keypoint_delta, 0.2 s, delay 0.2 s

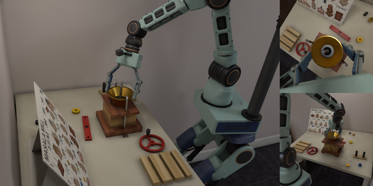R -15 616 1061, -16 90 -40, -92 1 38, 116. Camera 783, 6 50 87, 99 -11 0

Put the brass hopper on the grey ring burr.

R500500500510500496489500504
